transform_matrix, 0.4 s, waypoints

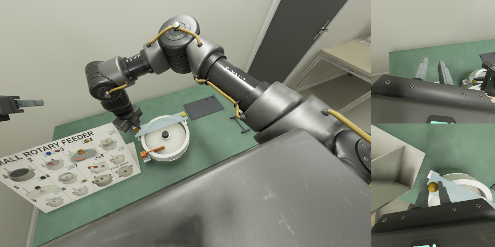R 486 67 972, 0 0 -100, 64 -77 0, 24. L 589 329 1168, 67 -28 -68, -39 -92 0, 27. Base. Camera 115 -28 1477, 51 -22 -83, -40 -92 0
right matrix: 0.768 0.640 -0.002 0.486 0.640 -0.768 0.003 0.067 0.001 -0.004 -1.000 0.972; gripper: 0.024
left matrix: 0.629 -0.386 0.675 0.589 -0.266 -0.922 -0.280 0.329 0.730 -0.003 -0.683 1.168; gripper: 0.027
base: 0.000 0.000 0.000

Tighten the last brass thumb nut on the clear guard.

right matrix: 0.768 0.640 -0.002 0.487 0.640 -0.768 0.003 0.067 0.000 -0.004 -1.000 0.973; gripper: 0.036
left matrix: 0.629 -0.386 0.674 0.589 -0.266 -0.922 -0.280 0.329 0.730 -0.003 -0.683 1.168
